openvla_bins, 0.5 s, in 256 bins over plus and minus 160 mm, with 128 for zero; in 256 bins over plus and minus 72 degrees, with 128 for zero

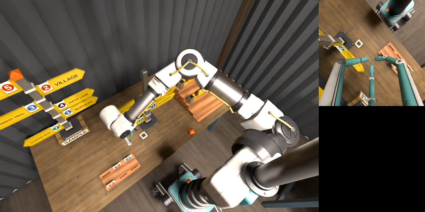R -173 182 926, 8 47 88, -57 75 -35, 22, tips 0 -17 199, 15 9 200, -15 9 199. Base. Camera 1104, 3 -53 -84

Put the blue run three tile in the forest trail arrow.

117 178 146 134 153 173 32 128 128 128 128 128 128 128 128 128 128 128 128
